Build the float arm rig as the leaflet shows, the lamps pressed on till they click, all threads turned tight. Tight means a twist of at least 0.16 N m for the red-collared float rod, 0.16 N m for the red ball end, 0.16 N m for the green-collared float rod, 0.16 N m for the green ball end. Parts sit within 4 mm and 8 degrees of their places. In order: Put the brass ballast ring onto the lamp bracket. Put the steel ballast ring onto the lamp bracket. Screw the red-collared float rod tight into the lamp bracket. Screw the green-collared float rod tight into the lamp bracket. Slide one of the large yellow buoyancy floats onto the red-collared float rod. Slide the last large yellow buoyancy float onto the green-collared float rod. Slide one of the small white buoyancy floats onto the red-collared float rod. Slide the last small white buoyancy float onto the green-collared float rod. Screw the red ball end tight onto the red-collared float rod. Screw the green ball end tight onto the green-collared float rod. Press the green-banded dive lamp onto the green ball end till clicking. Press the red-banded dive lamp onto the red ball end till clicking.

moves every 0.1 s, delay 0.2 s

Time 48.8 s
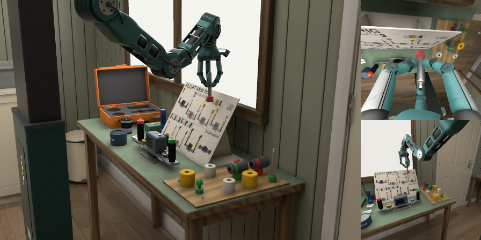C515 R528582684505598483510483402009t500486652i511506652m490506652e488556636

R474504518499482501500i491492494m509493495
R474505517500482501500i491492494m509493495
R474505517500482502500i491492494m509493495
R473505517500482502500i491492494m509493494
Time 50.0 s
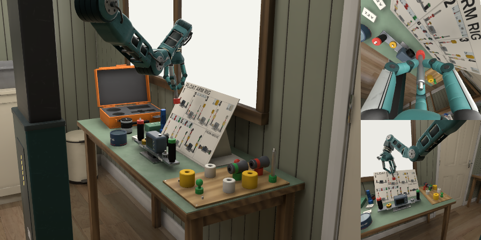C515 R493590706510599490579485440009t500486652i511506652m490506652e472556647

R466508511502482503500i491491494m509493495
R465508510502483504500i491491494m508493495
R464509509502483504500i491491494m508493495
R464509508502483504500i491491494m508493495
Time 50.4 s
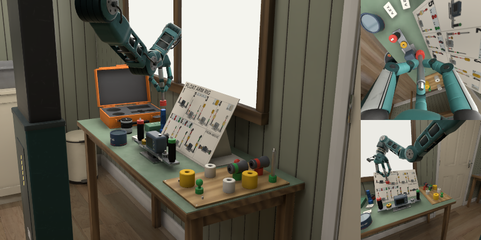C515 R478594711508600495592491462009t500486652i511506652m490506652e466557649

R464509507502483504500i491491494m508493495
R468508505501485504500i491491494m508493495
R474507503501488504500i491491494m508493495
R482505502501492503500i491491494m508493495
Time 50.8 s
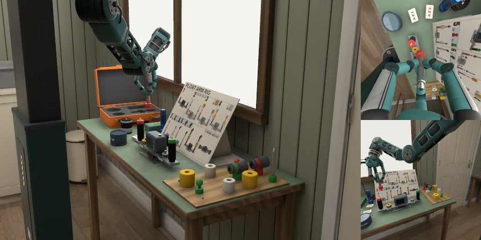C515 R463598714503600499599497486009t500486652i511506652m490506652e460557651

R489504501501495502500i491491494m508493495
R493503500501497501500i491491494m508493495
R496503499500498501500i491491494m508493495
Ri491491494m508493495
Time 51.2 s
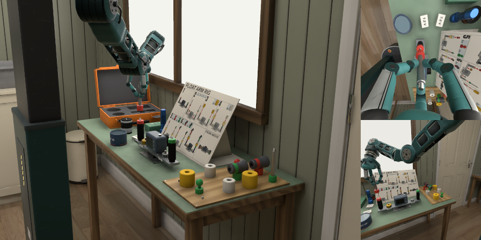C515 R457600715500600500600500494009t500486652i511506652m490506652e458557652

Ri491491494m508493495
Ri491491494m508493495
Ri491491494m508493495
Ri491491494m508493495
Ri491491494m508493495
R501503500500500499500i491491494m508493495
R501510500501500499500i491491494m508493495
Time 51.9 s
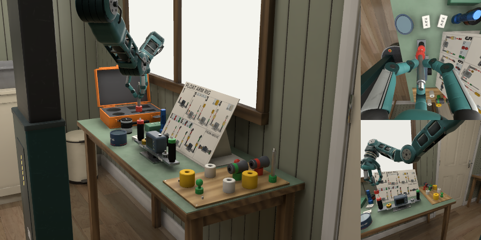C515 R457600715500600500600500495009t500486652i511506652m490506652e458557652

R501516499501500499500i491491494m508493495
R502518498i491491494m508493495
R502515499i491491494m508493495
R501511499i491491494m508493495
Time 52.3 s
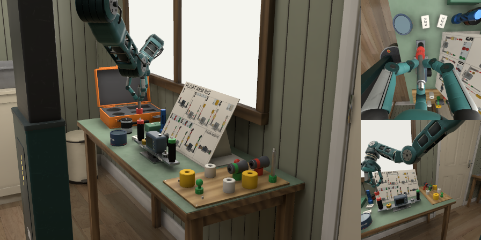C515 R457605715501600501600499495009t500486652i511506652m490506652e457559650

R500507500501500499500i491491494m508493495
R500505500i491491494m508493495
Ri491491494m508493495
R500501500i492491494m508493495
